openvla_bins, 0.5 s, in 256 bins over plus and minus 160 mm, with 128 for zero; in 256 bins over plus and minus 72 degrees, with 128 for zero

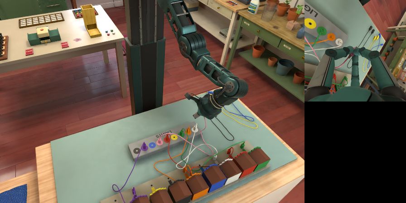R 220 41 950, 0 20 98, 82 -56 12, 4, tips 0 -14 152, 3 2 150, -12 7 152. Base. Camera 1708, 0 -72 -70

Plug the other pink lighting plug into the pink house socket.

70 170 73 95 133 131 0 128 128 128 128 128 128 128 127 128 128 128 128
